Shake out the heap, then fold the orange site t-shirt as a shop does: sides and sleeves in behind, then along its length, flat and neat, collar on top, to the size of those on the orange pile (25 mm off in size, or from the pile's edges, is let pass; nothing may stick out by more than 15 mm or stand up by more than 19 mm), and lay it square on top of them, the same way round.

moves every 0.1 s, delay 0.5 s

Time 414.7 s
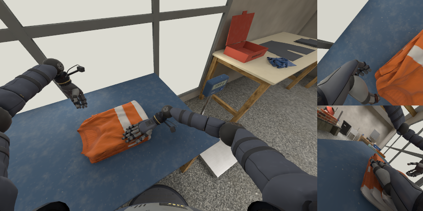C548 R475658320462590480420457458031t555604574i527644597m504655600r482645597l460623585e572604299 L390623352526571434522429432069t515495624i521411625m504411625r487410621l472409608e384566288 E500548

Rm500499501
hold
Rm500498501
hold
Rr500500501
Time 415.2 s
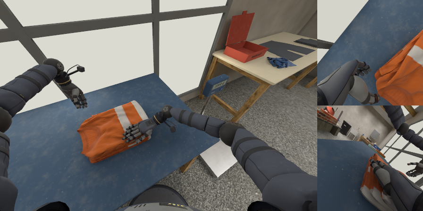C548 R475658320462590480420457458030t555604574i527644597m504654601r483644597l460623585e572604299 L390623352526571434522429432069t515495624i521411625m504411625r487410621l472409608e384566288 E500548

Rm500499502
hold
hold
hold
Rr499500500
hold
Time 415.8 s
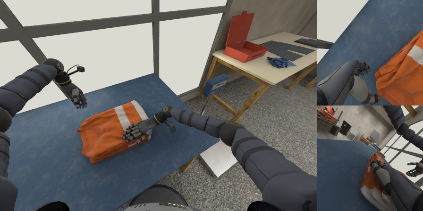C548 R475658320462590480420457458030t555604574i527644597m504653601r483645597l460623585e572604299 L390623352526571434522429432069t515495624i521411625m504411625r487410621l472409608e384566288 E500548

hold
hold
Rm500500501
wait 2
Rm500499500
Rm500500499
Rm500499500
hold
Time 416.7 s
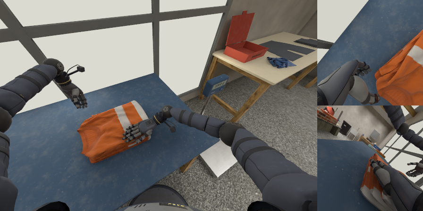C548 R475658320462590480420457458030t555604574i527644597m504654602r482645597l460623585e572604299 L390623352526571434522429432069t515495624i521411625m504411625r487410621l472409608e384566288 E500548

hold
Rr501500500
Rm500499502
hold
hold
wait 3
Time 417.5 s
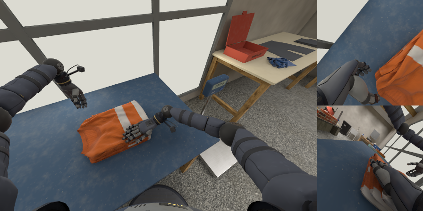C548 R475658320462590480420457458030t555604574i527644597m504654601r483645597l460623585e572604299 L390623352526571434522429432069t515495624i521411625m504411625r487410621l472409608e384566288 E500548

hold
hold
hold
hold
Rm500499501
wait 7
Rm500499500
hold
hold
hold
Rm500499501
Rm500499502r499500500
hold
hold
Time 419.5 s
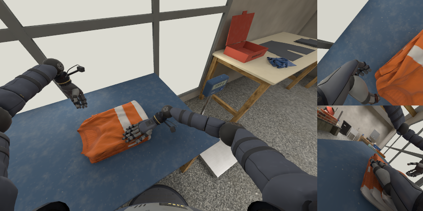C548 R475658320462590480420457458030t555604574i527644597m504653601r483645597l460623585e572604299 L390623352526571434522429432069t515495624i521411625m504411625r487410621l472409608e384566288 E500548

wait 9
Rm500500501
hold
hold
hold
hold
hold
Rm501499500
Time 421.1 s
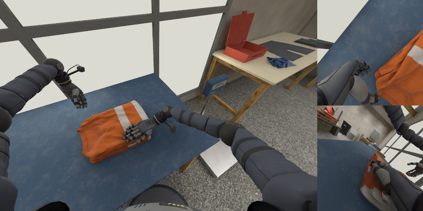C548 R475658320462590480420457458030t555604574i527644597m504654602r482645597l460623585e572604299 L390623352526571434522429432069t515495624i521411625m504411625r487410621l472409608e384566288 E500548

hold
Rm500500499
Rm500499499
Rm500499499
Rm500501496
Rm500499498
Rm500502494
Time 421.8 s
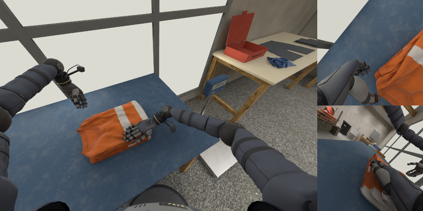C548 R475658320462590480420457458029t555604574i527644597m505652604r482645597l460623585e572604299 L390623352526571434522429432069t515495624i521411625m504411625r487410621l472409608e384566288 E500548

Rr501500500
Rm500502497
Rm500502499r501499501
Rm500502500
Rm500501501r500499501
Rm500497504
Rm500497505
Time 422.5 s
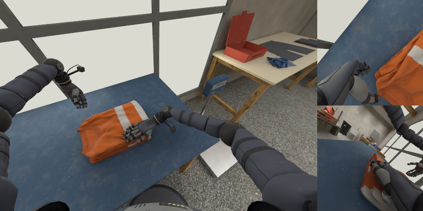C548 R475658320462590480420457458031t555604574i527644597m505654598r482645597l460623585e572604299 L390623352526571434522429432069t515495624i521411625m504411625r487410621l472409608e384566288 E500548

hold
hold
Rm500499500
Rm500501499 Li500499500
Lt510495501i500493499m500497500
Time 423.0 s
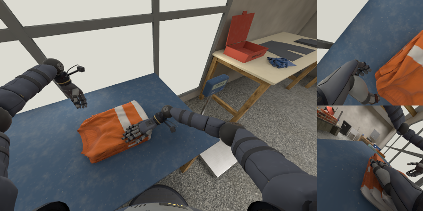C548 R475658320462590480420457458031t555604574i527644597m505655599r482645597l460623585e572604299 L390623352526571434522429432069t515495624i521411625m504411625r487410621l472409608e384566288 E500548

Rm500501497 Lt539474497i502481496m500483501r500492500l499498499
Rm500500498 Lt555448482i504463486m500464496r499479499l497493497
Lt545428463i505458478m500452487r497463490l492479488
Rm500501497 Lt506424453m500455477r496460483l490474482
Rm499501496 Lt488448465i502485488m500472481r497472483l490475481
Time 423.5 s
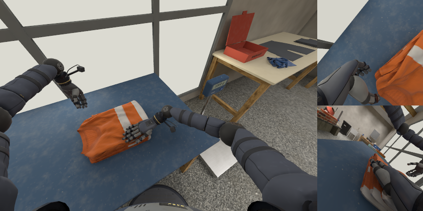C548 R475658320462590480420457458030t555604574i527644597m505654602r482645597l460623585e572604299 L390623352526571434522429432069t515495624i521411625m504411625r487410621l472409608e384566288 E500548

Rm499502495 Lt483474482i501492492m500488490r498486489l494486487
Rm500502494 Lt491491494i501494494m500495496r499491491
Rm500499500 Lt494496499m500497498l499497496
Rm500500502 Lr499495495l500499498
Rm500501501 Lm500499499
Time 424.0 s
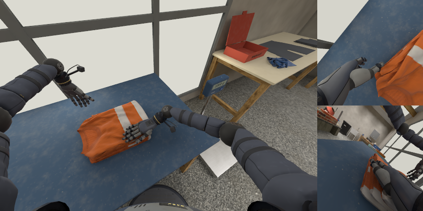C548 R475658320462590480420457458030t555604574i527644597m505654602r482645597l460623585e572604299 L390623352526571434522429432038t571413585i526363604m504356610r484369610l465389598e384566288 E500548

Rm500499503 Li500500499m500498498l499497497
Rm500497503
Ll499497496
Ll500498497
Rm500500501 Ll500498497
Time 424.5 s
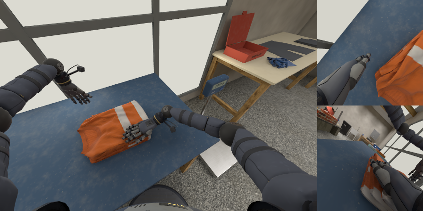C548 R475658320462590480420457458031t555604574i527644597m504656598r482645597l460623585e572604299 L390623352526571434522429432030t556396575i527356597m504347603r482356598l461381590e384566288 E500548

L500499499500501500500i500500501l500498497
Rm501499502 L502497496502503500500
L504495493504506500500
L507492488507510500500e483495481
L508489485509513499500i500500499e480493476
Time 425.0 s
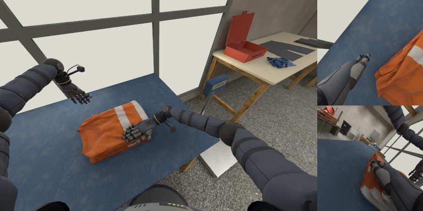C548 R475658320462590480420457458030t555604574i527644597m504654601r482645597l460623585e572604299 L390623352526571434522429432030t555396575i527356596m504346602r482355597l461380589e384566288 E500548

L509488484510514499500
L510489483510514499500i500500499
L510489483510514500500
Rm500499502 L509488483509514500500
L508488483509514499500
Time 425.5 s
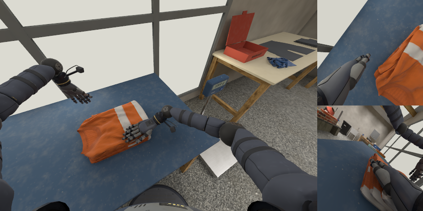C548 R475658320462590480420457458030t555604574i527644597m505654602r482645597l460623585e572604299 L392621349518576437513435425030t555396575i527356597m504346602r482355597l461380589e377565280 E500548

L508489484509514499500
Rm500498501 L509489484509514499500
L509489483509514499500
Rm500499500 L509489483510514499500
L509491484510513499500
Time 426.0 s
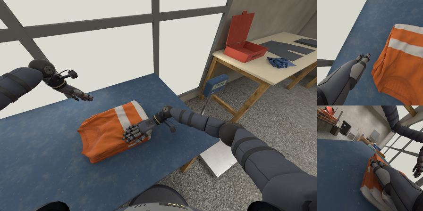C548 R475658320462590480420457458030t555604574i527644597m504654602r482645597l460623585e572604299 L396615340503586450491450414030t555396575i527357596m504346602r482355597l461380589e369563266 E500548

L510499489509512496500
L512508495508512493500
L513515498508512491500
L514517499508512491500
L514518499508511490500
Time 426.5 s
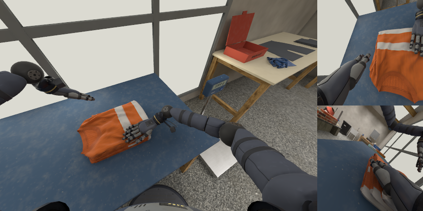C548 R475658320462590480420457458030t555604574i527644597m504653602r482645597l460623585e572604299 L401609332493594467467467412030t555396575i527357596m504346602r482355597l461380589e364560252 E500548

L514518499509511490500
L513518499509511490500
L513517499508512491500
L513518499508511491500
L514519500508511490500
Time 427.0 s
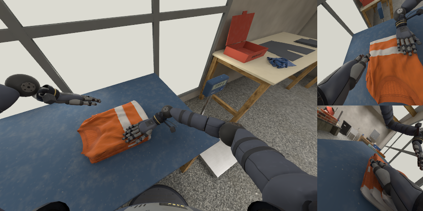C548 R475658320462590480420457458030t555604574i527644597m504653602r482645597l460623585e572604299 L408615330500599484444487418030t555396575i527357596m504346602r482355597l461380589e363560246 E500548

L514518500509512490500
L514518500509512491500
L514518500509511491500
Rm501500502 L514520500508511490500
L515528503506510490500e507521518
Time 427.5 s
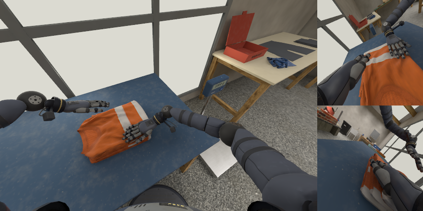C548 R475658320462590480420457458030t555604574i527644597m504653602r482645597l460623585e572604299 L416625330516599498428510432030t555396575i527357596m504346602r482355597l461380589e363563245 E500548

L516534506505509490500e510526521
L514531506503506492500e511528518
L510522504502504494500e509523510
Rm500499501 L505511501e505513505
hold
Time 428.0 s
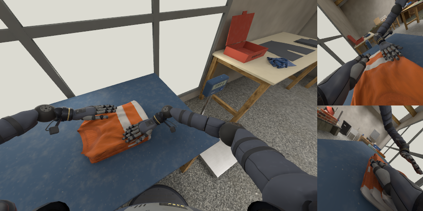C548 R475658321462590480420457458030t555604574i527644597m504654602r482645597l460623585e572604299 L424635331535593507419534452030t555396575i527357596m504346602r482355597l461380589e365571251 E500548

L500500500
hold
hold
Rm500499501 L500502500
L500504500
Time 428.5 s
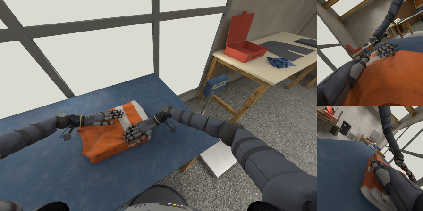C548 R475658320462590480420457458030t555604574i527644597m505653602r482645597l460623585e572604299 L430647333546589508420545460030t555396575i527357596m504346602r482355597l461380589e368580256 E500548

L500507500e502508498
L500509500500500499500e503511499
L501510500e504511500
L501509500e504511501
L500509500501501499500
L500509501
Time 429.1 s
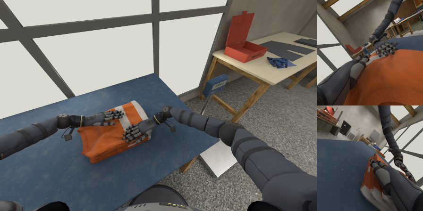C548 R475658320462590480420457458030t555604574i527644597m504653602r482645597l460623585e572604299 L430649333546589508420545460030t555396575i527357596m504346602r482355597l461380589e369581256 E500548

L499508502
L498506504e504508501
L497504506l499497496e505510501
L496503507e505509503
Rm500499500 L495501509l498496495e504506504
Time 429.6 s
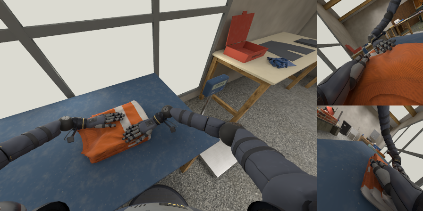C548 R475658320462590480420457458030t555604574i527644597m504653602r482645597l460623585e572604299 L430654333547588508420547461030t555396575i527357596m504346602r482355597l461380589e371587256 E500548

L495500509l498496495e504505504
L495500509l498496494e504505504
L496500508l498497494e505506505
L495500509l499498496
Rm500499502 L495500508l499498495
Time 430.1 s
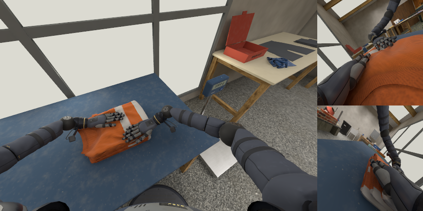C548 R475658320462590480420457458030t555604574i527644597m504653602r482645597l460623585e572604299 L428656337547588508420547462030t555396575i527357596m504346602r482355597l461377586e373591257 E500548

L497500507l499498495
L497500505l499497494
Ll499497494
Ll499497493
Rm500500501 Ll500500499
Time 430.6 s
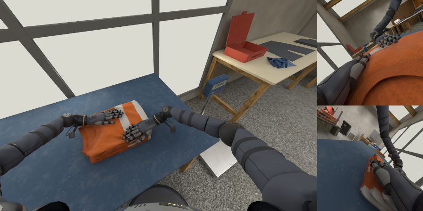C548 R475658321462590480420457458030t555604574i527644597m504653601r482645597l460623585e572604299 L426656341547588508420547462030t555396575i527357596m504346602r482355597l460375583e375594260 E500548

Ll500502502
Ll501502503
L500501501
L499502502
R500502500m500499500 L499503503
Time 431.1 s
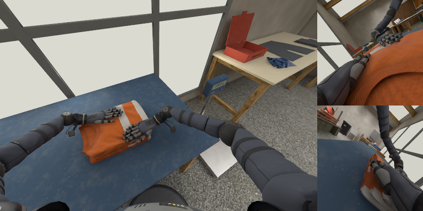C548 R475658321462590480420457458030t555604574i527644597m504653602r482645597l460623585e572604299 L425656342547588508420546461030t555396575i527357596m504346602r482355597l459373580e376594261 E500548

L499503503501499500500r500501501l499499498
R499502499m500499499 L499504503
R499502499500500500500m500499499r501500500 L498504503
R500503500m500499499 L498504503500500501500l499499497
R500503500m500499499 L497504503501500501500t500500499l499499497
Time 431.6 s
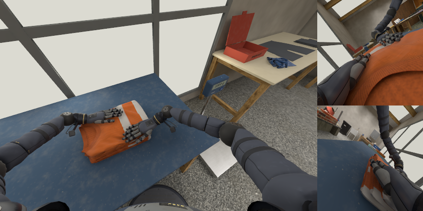C548 R475658321462590480420457458030t555604574i527644597m504653603r482645597l460623585e572604299 L425656343547588509420547462030t555396575i527357596m504346602r482355597l460376584e377594261 E500548

R500503500m500499498 L498504503i500500501l499498496
Rm501500497 L499504502m500499498l498497494
Rm501501495r499500500 Ll498497493
Rm501502496 Lr499501501l498496492
Rm501500499r500499501 Lm500498497l498497493
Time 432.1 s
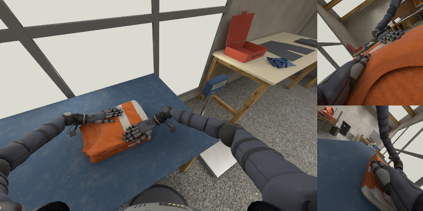C548 R474658320461590480420456458030t555604574i527644597m504653603r483645597l460623585e571604299 L424658345546588511420547463030t555396574i527356596m504346601r483355597l460377585e377596262 E500548

Rm500499501 Lt500500501m500498496l498497493
Ri500499501m500498504r500499502 Lm499498496l499498494
Rr500499502 Lm499498496l499498494
Rm500498505r500498502 Lm499497494l499498495
R499502500500500500500m500497505r500499501l501499501 Lt499500500m499496492
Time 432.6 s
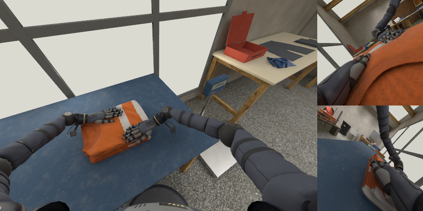C548 R475659320461590480420456458031t555604574i527644596m505654598r482646596l460623585e571605299 L424658345546588511420547463030t556396574i527356597m505347602r482355597l459373580e378596263 E500548

R499502500m500498503r501498502 Lm499495491l500499496
Ll500499496
Lm500502503l500499496
Rm500499502 L499502500m500503505r499501502l500499496
R500499501e502495503 L499499500i499501500l500499497
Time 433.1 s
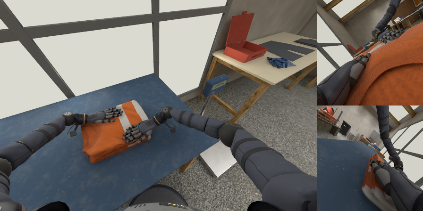C548 R474659320461590480420456458030t555604574i527643597m504654601r482645597l460623585e571605299 L424658345546588511420547463031t556396574i527356597m504344599r482355597l458372578e378596263 E500548

R500491501501500498500 L499491500499500501500m500503504l500499497
R501481501m500499501 L499482500498499502500l500502502
R502470501501501497500m500499501r500499500 L497470500498499503500r500500499l500503504
R505465504501504497500m500501499r500501499l499500500 L495463499497497505500i500499500r500499498e485473494
R508469509501507497500 L490463499496494508500r501499499e483468491
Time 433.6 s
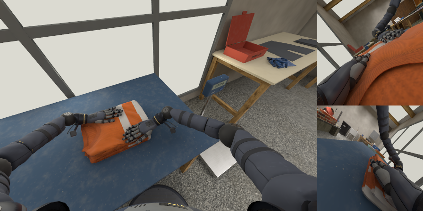C548 R474658320461590480421456459030t555604574i527643597m504654602r482645598l460623585e572604299 L424658345546588511420547462031t555396574i527357597m504345599r482355597l459372578e377596262 E500548

R512476514501510497500m500501499 L485467500496491510500l500499498e484468488
R513479515501512498500 L483469500496489511500l500499498
R513479515501512498500 L483469500496489511500r500500499
R512479515501512498500e518480502 L483469500495490511500r500501500l500499498
R512479515500512498500 L483469500495490511500
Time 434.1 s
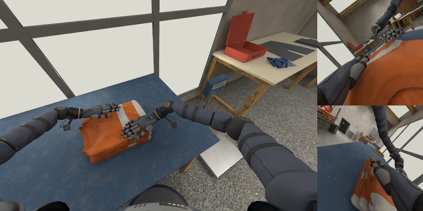C548 R477644323464592484416461462030t555604574i527643597m504653602r483645598l460622585e579596302 L421643345538592509418538456030t555396574i526356597m504347601r482355597l460377585e371584259 E500548

R513480516500512498500 L483469500496489511500
R512481515501511497500 L484471500495489510500r500499500
R508483514501511498500 L487478500493490509500
R504486514500510498500 L490485501491490508500
R502489514500510498500 L492490502490489507500r500500499
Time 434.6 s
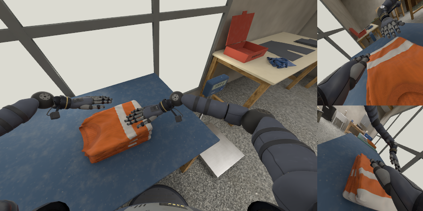C548 R483633331466594493408465482030t555604574i527643597m504654602r483645598l460622585e589586303 L410626345516599506423516438030t555396574i526356597m504347601r482356598l460378587e365570253 E500548

R501491514500509498500 L492492503490489506500r500499498
R501491513500509499500e500484504 L492492502489489505500
R501490513500510499500 L493492501489489505500r500499498
R501490513500510498500 L493493501490490506500
R501491513499509498500 L492493502490490506500
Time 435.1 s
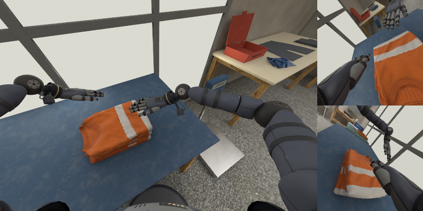C548 R487624340469595501405469502030t555604574i527643597m504654602r483645598l460622585e594577304 L402615344498600492438493422030t555396574i526356597m504347601r482355598l460378587e365566254 E500548

R500491513500509498500 L492492502489489506500
R500491513500509498500 L492493502489489506500
R500490513500510499500 L493493501489490506500
R501491514500510499500 L493493501489490506500
R501491513500509498500 L492493502490489506500
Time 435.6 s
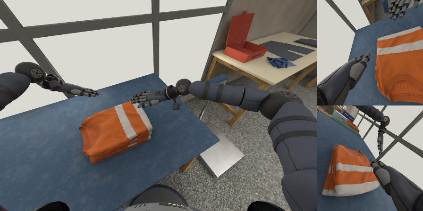C548 R488619347472596505406472518030t555604574i527643597m504654602r483645598l460622585e594568306 L398611345492596474455473415030t555396574i526356597m504347601r483358601l460378587e368566262 E500548

R501491512500509498500e495481504 L492494502491490505500
R500493510500507499500 L494495501492492504500
R500494507500505499500 L496496500494495503500
hold
hold
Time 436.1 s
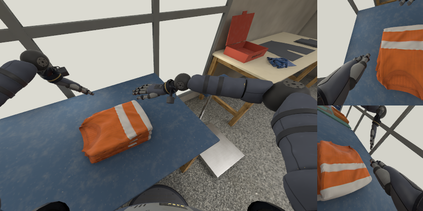C548 R488615354476597509410475535030t555604574i527643597m504654602r483645598l460622585e591560308 L394607345490588453476452416030t555396574i526356597m504347601r483358601l460378587e372565272 E500548

hold
hold
Lt501500500r500499499l500498498
Lt514512507i499506507m500504504
Lt523538524i497516515m500515513r501505505l501500501
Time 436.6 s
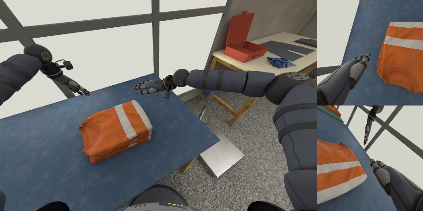C548 R488612358479597511412476542030t555604574i527643597m504654602r483645598l460622585e590555308 L392605345490583445486444419030t555396574i526356597m504347601r483358601l460378587e374564276 E500548

Lt510568541i496526521m500527518r503519514l504507508
Lt472589544i496526518m500534517r504525517l508512512
Lt441583528i497523513m500528511r504528514l509513512
Lt451552511m500520506
Lt469526498m500511503r501511503
Lt489510497r500504501l502505504
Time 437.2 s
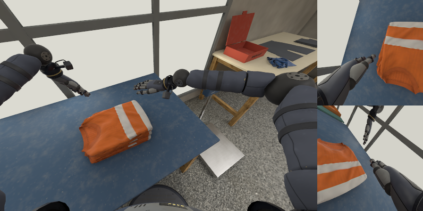C548 R488612358479597511412476542030t555604574i527643597m504654602r483645598l460622585e590555308 L392605345490583445485444419047t577428595i524371611m504361614r484364607l462379588e374564276 E500548

L501501501500499500500t493495500i500506502m500508500r500507500l502508505
L503503504498496500500t497485501i500512502m500513500r500513500l502511507
L506507507497493500500i500511501r500513500
L509511511496490499500t500495500i500511500m500512500r500512500l501508504
L511513513495487498500t500497500i500507499m500505500r500506500l500505502
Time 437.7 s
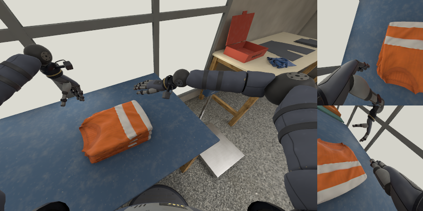C548 R489612358479597511412476542030t555604574i527643597m504654602r483645598l460622585e590555308 L392605345490583445486444419096t517511623i521394624m504393626r488393621l471394601e374564276 E500548

L512514514494486499500i500503500m500505500r500504500l500504502e515502519
R500500500 L512514514494486499500i500499500m500501500
L512513514494486499500t500491500i500502500m500503500
L512514513495486499500t500501500i501500500m500501500
L512515513495486499500t500492500i500505500m500503500
